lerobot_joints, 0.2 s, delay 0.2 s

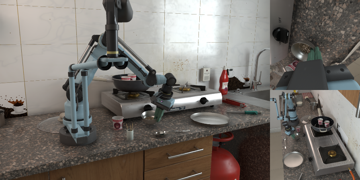R joints 14 32 133 17 100 -46, 384 -31 860, -9 32 -94, 54 -78 -32, 5. Camera -222 -1024 1245, 43 88 -21, 90 -44 0
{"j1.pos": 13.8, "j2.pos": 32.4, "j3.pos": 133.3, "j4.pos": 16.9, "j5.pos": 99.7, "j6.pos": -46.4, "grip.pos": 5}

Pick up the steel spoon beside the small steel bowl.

{"j1.pos": 28.9, "j2.pos": 33.4, "j3.pos": 146.3, "j4.pos": 44.7, "j5.pos": 96.2, "j6.pos": -65.4, "grip.pos": 0}
